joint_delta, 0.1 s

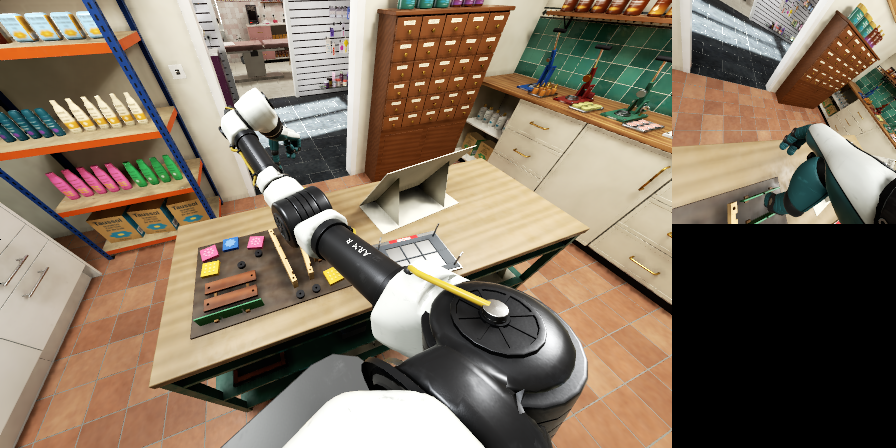R joints 70 4 40 -29 -88 52, 674 -373 300, 1 2 -100, 50 -86 -1, 64, tips 15 7 124, 24 87 126, 6 86 125, -10 40 66, -22 39 60. Torso joints 429. Base. Head -40 46. Camera 48 -75 692, 53 -44 -72, -64 -77 -1

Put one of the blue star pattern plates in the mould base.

R501487501488494505501t500500500i500500500r500500500l500500500 B515539547 E500500
